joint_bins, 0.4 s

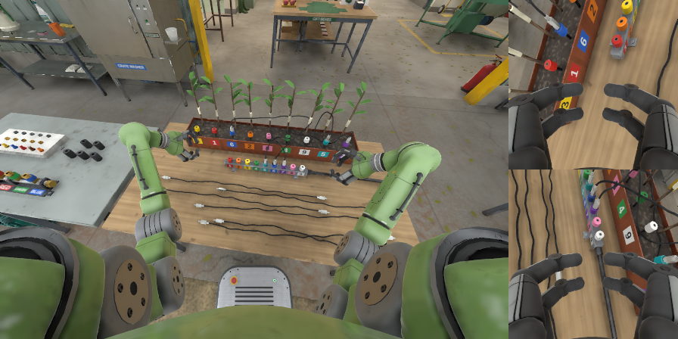R joints 38 -16 71 64 100 -144 50, 499 -317 967, 41 49 -77, 91 -29 30, 25, tips 18 -20 130, 18 20 131, -18 20 131, -18 -20 131. L joints 23 7 46 65 79 -120 30, 626 265 949, 47 -46 -75, -87 -14 -47, 24, tips 18 20 130, 18 -20 130, -18 -20 130, -18 20 131. Torso joints 685. Base. Head 0 55. Camera 105 0 1521, 57 0 -82, 0 -100 0

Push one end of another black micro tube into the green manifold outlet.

96 120 120 139 67 111 132 49 128 128 128 128 128 128 128 128 128 128 128 128 135 153 114 101 83 96 105 49 128 128 128 128 128 128 128 128 128 128 128 128 128 128 128 128 128 128
